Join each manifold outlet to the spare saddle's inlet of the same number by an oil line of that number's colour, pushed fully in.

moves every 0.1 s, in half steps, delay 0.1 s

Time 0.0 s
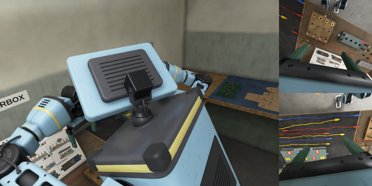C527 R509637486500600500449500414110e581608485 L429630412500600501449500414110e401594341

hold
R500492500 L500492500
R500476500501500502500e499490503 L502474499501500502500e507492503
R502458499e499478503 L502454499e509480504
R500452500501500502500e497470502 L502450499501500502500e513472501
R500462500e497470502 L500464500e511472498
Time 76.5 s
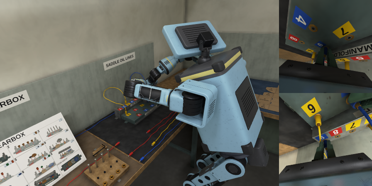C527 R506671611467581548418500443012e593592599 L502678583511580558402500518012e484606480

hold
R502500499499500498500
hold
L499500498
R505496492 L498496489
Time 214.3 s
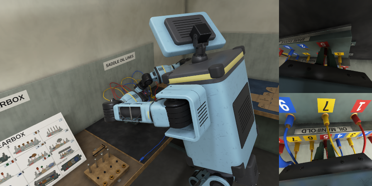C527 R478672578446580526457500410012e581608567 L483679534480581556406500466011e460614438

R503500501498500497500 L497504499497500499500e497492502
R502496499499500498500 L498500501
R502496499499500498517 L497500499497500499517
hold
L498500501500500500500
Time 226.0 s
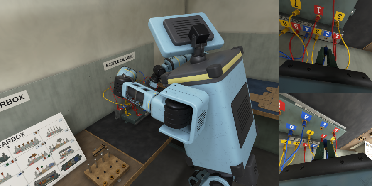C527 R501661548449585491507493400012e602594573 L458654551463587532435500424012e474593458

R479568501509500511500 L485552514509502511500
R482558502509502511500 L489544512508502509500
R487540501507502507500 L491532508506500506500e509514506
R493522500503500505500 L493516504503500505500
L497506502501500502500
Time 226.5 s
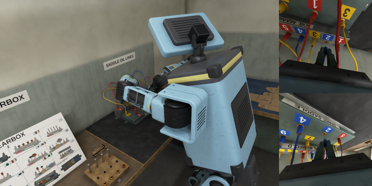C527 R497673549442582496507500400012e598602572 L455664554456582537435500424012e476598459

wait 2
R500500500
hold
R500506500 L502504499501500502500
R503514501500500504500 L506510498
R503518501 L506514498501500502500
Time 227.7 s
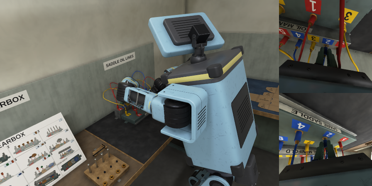C527 R497678548440580496508500400012e599606572 L456668554455581538435500424012e476601459

R507530500500500493500 L505538492494500494500
R507538500501500490500 L506542491493500493500
R510540501 L508544490
hold
R510532501498502489500
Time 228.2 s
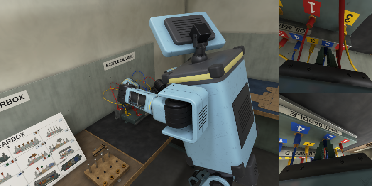C527 R497680548439580497508502400012e598606571 L456669554455580540435501424012e477603459

hold
hold
hold
R504516500498500494500 L501522494492498495500
R500500500499500498500 L496504498496498498500
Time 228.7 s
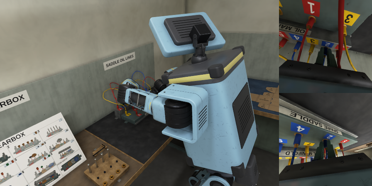C527 R497680548439580497507501400012e598607572 L456670554455580539435501424012e476603459

R500496500 L496500498
R500496500499500498517 L496500498497500499517
hold
hold
hold
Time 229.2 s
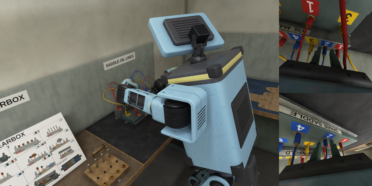C527 R497679548440580496507500400029e599606572 L455669554455581538435500424029e476602459

L502502499
R509500499 L507498493
R519494500 L516490485
R533482503 L529474475500502500500e475464483
R545468504500502500500 L542458466499506498500e467450474
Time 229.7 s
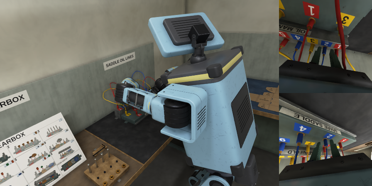C527 R501677549440580496507501400029e603605572 L459666551456581539434500425029e473598457

R554450503499506498500 L547438458499514498500e460440464
R556434502501510497500 L550428452499520498500e459436455
R556426502501512497500 L550434437499522498500e457442447
R559428503499510498500 L553454424499522498500e457450440
R563432503499510498500 L553474412499522498500e458462437
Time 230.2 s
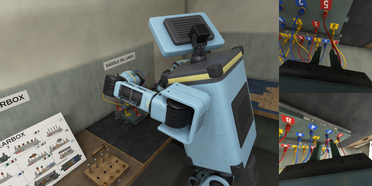C527 R516659550441581501499501400029e620596572 L472650536463581545423500437029e462583444

R563432503501510497500 L549484405499522498500e461472435
R558444501501510497500 L545496400497522499500e462484432
R548454501499508498500 L538492400500522500500e467482429
R533472500499506498500 L523494395499522498500e465484415
R520482502 L505492395499524498500e465486399
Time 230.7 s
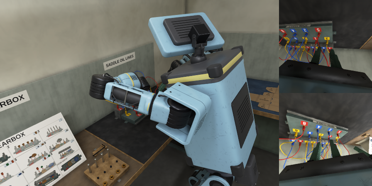C527 R530645550442581506491501400029e635592569 L483647510473581552411500454029e452576424

L482494398499524498500e467488381
R500498500 L465494404499524498500
L457492418499520498500
R500504500 L459496431497516499500
L469494455500512500500
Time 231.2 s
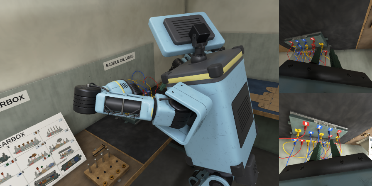C527 R531644550442581506490501400029e636591568 L474645486484582555404500472029e446575392

L483498473
L492500488500502500500
hold
L500502500
hold
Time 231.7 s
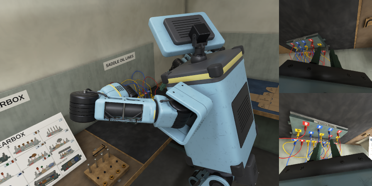C527 R531644550442581506490501400029e636591568 L472644482486581556403500475029e446576386

hold
hold
hold
hold
hold
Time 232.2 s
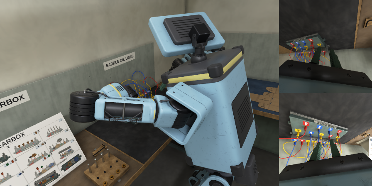C527 R531644550442581506490501400029e636591568 L472644482485582556403500475029e446576386

hold
hold
hold
hold
hold
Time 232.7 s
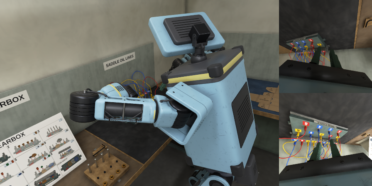C527 R531644550442581506490501400029e636591568 L472644482485582556403500475029e446576386

done
